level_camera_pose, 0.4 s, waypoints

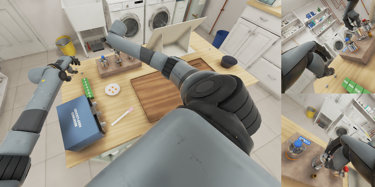R -166 494 678, -2 100 0, -31 -1 95, 24, tips 9 27 123, 25 68 125, 6 67 124, -13 41 58. L -389 487 510, 4 89 46, -8 47 -88, 32, tips 17 -23 124, 26 -71 125, 6 -71 124, -15 -71 121. Base. Head -40 57. Camera 634, 0 83 55, 100 0 0
R459623420498600500469499595024t500500500i500500500m500500500r500500500 L403622378504589546492547412032t500500500i500500500m500500500r500500500 B500500500 E500500

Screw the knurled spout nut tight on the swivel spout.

R459623419498600500453499588033t506495500i500503500m500504500r500499506 L403622377504589546492547412032m500501500
